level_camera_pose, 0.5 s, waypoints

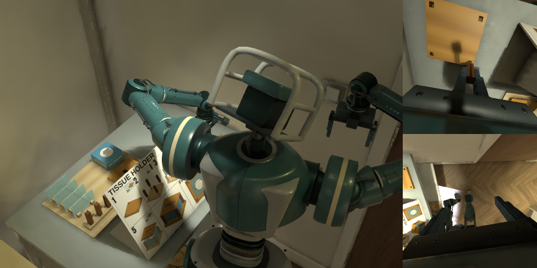R 440 984 1001, 0 100 0, 92 0 -39, 110. L -15 1264 1287, 0 100 0, -59 0 -81, 15. Base. Camera 2117, -2 69 72, 100 3 0
R610746500500600500592500461110 L496816572500600500441500419015 B500500500

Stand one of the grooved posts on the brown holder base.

L496821572500600500441500419000
